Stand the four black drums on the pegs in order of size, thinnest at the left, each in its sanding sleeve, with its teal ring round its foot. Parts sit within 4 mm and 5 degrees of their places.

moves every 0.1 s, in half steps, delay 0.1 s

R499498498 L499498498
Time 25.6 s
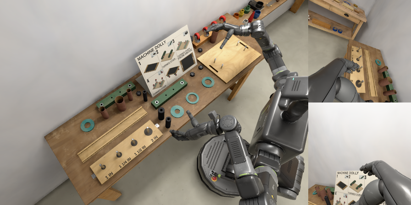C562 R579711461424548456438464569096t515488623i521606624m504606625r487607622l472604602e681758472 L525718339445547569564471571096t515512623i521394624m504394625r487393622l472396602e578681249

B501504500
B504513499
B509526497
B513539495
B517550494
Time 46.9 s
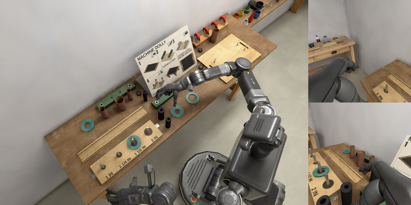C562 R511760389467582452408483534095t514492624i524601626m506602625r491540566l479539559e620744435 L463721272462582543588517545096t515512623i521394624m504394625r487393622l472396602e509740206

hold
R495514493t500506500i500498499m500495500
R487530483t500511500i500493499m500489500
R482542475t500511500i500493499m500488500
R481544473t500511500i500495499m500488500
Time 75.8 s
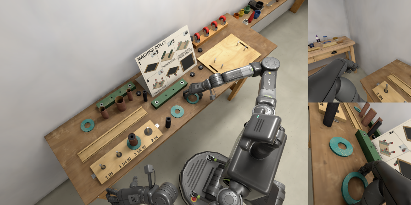C562 R556795414498600500400498509081t515498624i523594626m506594625r490540566l479539560e657739431 L463721272462582543588517545096t515512623i521394624m504394625r487393622l472396602e509740206

Rt500506501i500501501m500497500r500500499l500500499
Rt500511501i500499501m500495500r500500497l500500498
Rt500515501i500495501m500493500l501500497
R500490500r500500497
R497468499r500500497l501501497
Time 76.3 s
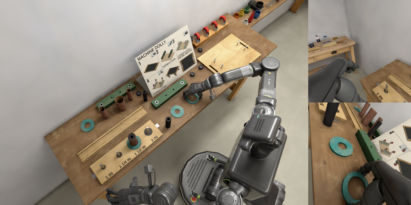C562 R556795414498600500400498509080t515499624i524595626m506594625r490540564l479539557e657739431 L463721272462582543588517545096t515512623i521394624m504394625r487393622l472396602e509740206

R486438490m500492500r500500497
R471414475t500512501r500500497l500500498e464488512
R451408456r500500497l500500498e435486520
R436414445
R425428438r500501497l500501498
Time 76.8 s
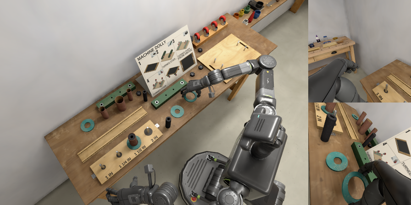C562 R549779408498600500400498509080t515500625i524595626m506594625r491540559l479540554e650737433 L463721272462582543588518545096t515512623i521394624m504394625r487393622l472396602e509739205

R420436434
R416444429
R415450427r499501499l500501499e372476495
R414456426
R414462426
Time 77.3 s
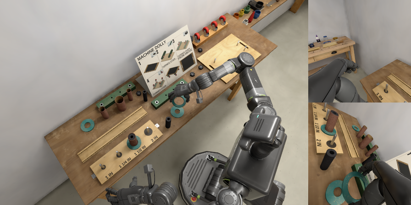C562 R528764392498600500400498509080t515500625i524595626m506595625r490541557l479541552e620734435 L463721273462582543588518545096t515512623i521394624m504394625r487393622l472396602e509740205

R412468424r500502499
R409472423
R412480424
R411488423
R412498424
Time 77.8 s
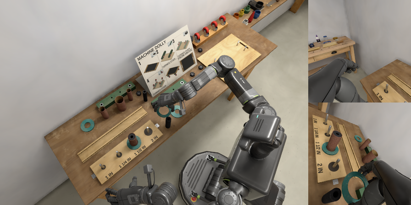C562 R505758373499600500400499509080t515500625i524595626m506594625r490543556l478541551e589728425 L462721272462582543588517545096t515512623i521394624m504394625r487393622l472396602e509740206

R412512424
R423532433
R436556445
R459572466
R482578486
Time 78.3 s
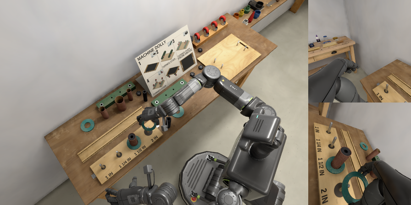C562 R486766356499600501400499509080t515500625i524595626m506595625r490543556l478541551e569729409 L462721272462582543588517545096t515512623i521394624m504394625r487393622l472396602e509740206

R497576497
R504576500499500503500
R504570500
R504562500
R503544501
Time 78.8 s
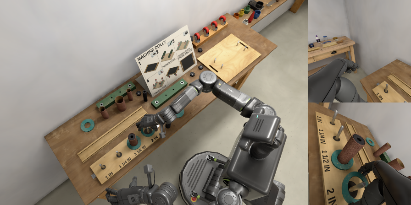C562 R484784355498600500400498509080t515500625i524595626m506595625r490543556l478541551e567739408 L463721272462582543588517545096t515512623i521394624m504394625r487393622l472396602e509740206

R503522501
hold
hold
R503498501
R503498501
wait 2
R505496502
hold
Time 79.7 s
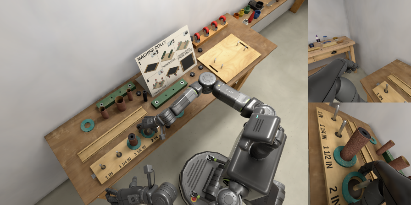C562 R484789355498600500400498509080t515500625i524595626m506595625r490543556l478541551e567742408 L462721272462582543588517545096t515512623i521394624m504394625r487393622l472396602e509740206

hold
R503498501
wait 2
R503504501
R503508501
R503510501
R503508501
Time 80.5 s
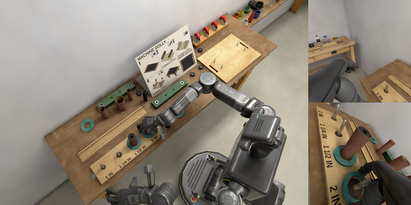C562 R484790355498600500400498509080t515500625i524595626m506595625r490543556l478541551e568743408 L463721272462582543588517545096t515512623i521394624m504394625r487393622l472396602e509740206

hold
hold
Rt500506500i500498500m500496500
Rt500499500i500499500m500499500
R502500499i500501500m500501500
R502496499t500498500i500502500m500502500
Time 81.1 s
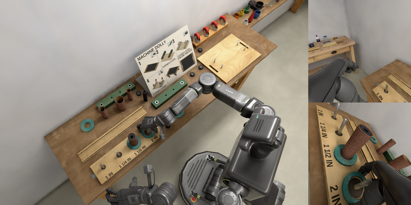C562 R484791355498600500400498509081t515500624i524595626m506595625r490543556l478541551e568743408 L462721272462582543588517545096t515512623i521394624m504394625r487393622l472396602e509740206

R504482500t500498500m500503500
R504462500t500497500i500503500m500503500
R503434501t500494500i500505500m500505500r500499504l500499502
R503418503l500498505
R509414514m500503500r500498507
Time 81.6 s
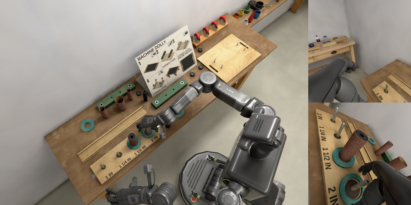C562 R484785355498600500400498509090t515494624i524600626m506599626r490543557l478541552e568740408 L463721272462582543588517545096t515512623i521394624m504394625r487393622l472396602e509740206

R516422532500502500500
R530434561499508503500r500501503l500500502
R540442583497512503500r500500502
R549452597497516503500r500500502l501500502
R551458601498518505500r500499502
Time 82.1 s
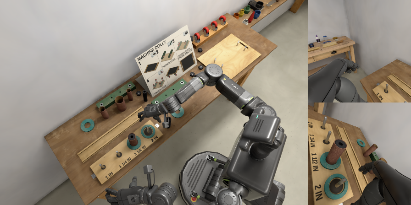C562 R489767365496600500401496514096t515492624i524602626m506602626r490542564l478539557e575731415 L462721272462582543588517545096t515512623i521394624m504394625r487393622l472396602e509740206

R553464602498518505500l500500502
R556468603498520505500l500500501
R555470601498520505500l500500501
R558474602498522505500
R560476601498522507500
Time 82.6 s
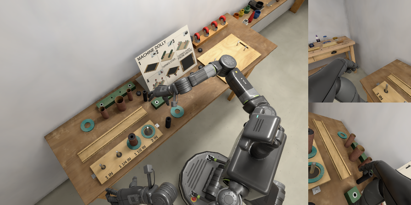C562 R502758391491600498405492530096t515492624i524602626m506602626r490541566l478539559e594729428 L463721272462582543588517545096t515512623i521394624m504394625r487393622l472396602e509740205

R562478601498524507500
R561480599497524508500
R563482600496524506500
R567482599496524506500
R569484598498526507500
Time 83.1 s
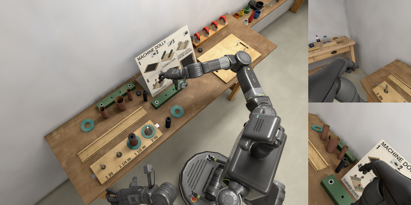C562 R516753415485599498413488548096t515492624i524602626m506602626r490541566l478539559e616730434 L463721272462582543588517545096t515512623i521394624m504394625r487393622l472396602e509740205

R570484595498526507500
R572486595497526508500
R573488592497526508500
R575490591497528508500
R577490591497528508500
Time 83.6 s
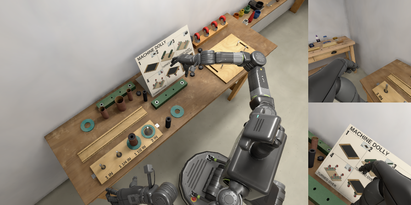C562 R533750439478598499427484566096t515492624i524602626m506602626r490541566l478539559e636732435 L463721273462582543588517545096t515512623i521394624m504394625r487393622l472396602e509740205

R576492589497526508500
R577492591498526507500
R574494589498524505500
R573496592498524505500
R571498593497524508500
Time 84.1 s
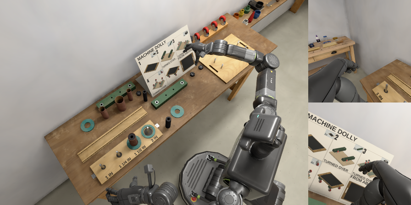C562 R552748462472596502445482582096t515492624i524602626m506602626r490541566l478539559e653733432 L463721273462582543588517545096t515512623i521394624m504394625r487393622l472396602e509740205

R568500596497524508500
R562502596498524507500
R552506602498522505500
R538510605498522505500
R516514610498520507500
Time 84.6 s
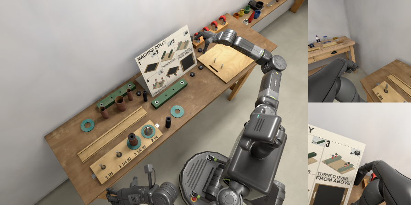C562 R568749486467594506463482591096t515492624i524602626m506602626r490541566l478539559e660733429 L463721273462582543588518545096t515512623i521394624m504394625r487393622l472396602e509740205

R497518610500520506500e446498521
R474524606500518504500e425498522
R459526595500516504500e410494523
R455532568501512502500e417500518
R463528544501510502500
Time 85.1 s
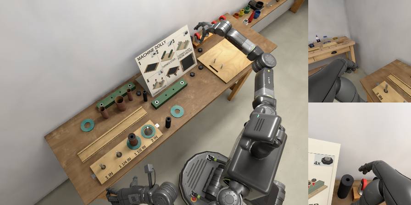C562 R566754513464593508479483596096t515492624i524602626m506602626r490541566l478539559e646733434 L463721273462582543588518545096t515512623i521394624m504394625r487393622l472396602e509740205

R479518519
R491504505
hold
hold
hold
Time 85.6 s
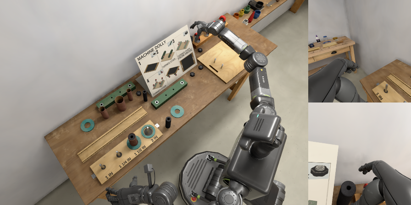C562 R562759520464593510484483597096t515492624i524602626m506602626r490541566l478539559e637734435 L463721273462582543588518545096t515512623i521394624m504394625r487393622l472396602e509740206

hold
hold
R499496496
R498496494
hold
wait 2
